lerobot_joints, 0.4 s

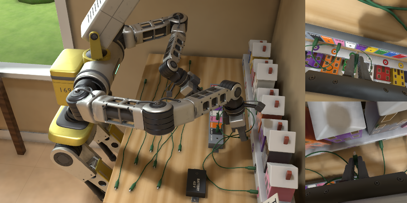R joints 104 27 -106 77 -91 71 -129, 594 -138 93, 34 0 -94, 0 -100 0, 11. L joints 97 32 -104 129 -142 87 103, 459 83 85, 77 0 -64, 0 100 0, 11. Torso joints 301. Base. Camera 417 -1077 951, -12 78 -61, 99 14 -2
{"right_j1.pos": 104.5, "right_j2.pos": 26.6, "right_j3.pos": -106.5, "right_j4.pos": 77.3, "right_j5.pos": -90.5, "right_j6.pos": 70.6, "right_j7.pos": -128.6, "right_grip.pos": 10, "left_j1.pos": 96.6, "left_j2.pos": 32.5, "left_j3.pos": -104.5, "left_j4.pos": 129.1, "left_j5.pos": -142.4, "left_j6.pos": 87.0, "left_j7.pos": 103.2, "left_grip.pos": 10, "t1.pos": 300.9, "forward.pos": 0.0, "left.pos": 0.0, "turn_left.pos": 0.0}

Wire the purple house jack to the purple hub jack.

{"right_j1.pos": 100.7, "right_j2.pos": 25.0, "right_j3.pos": -107.8, "right_j4.pos": 76.4, "right_j5.pos": -93.2, "right_j6.pos": 67.2, "right_j7.pos": -126.9, "right_grip.pos": 5, "left_j1.pos": 95.5, "left_j2.pos": 34.6, "left_j3.pos": -105.1, "left_j4.pos": 124.2, "left_j5.pos": -143.8, "left_j6.pos": 81.5, "left_j7.pos": 99.1, "left_grip.pos": 0, "t1.pos": 300.9, "forward.pos": 0.2, "left.pos": -0.1, "turn_left.pos": 0.0}
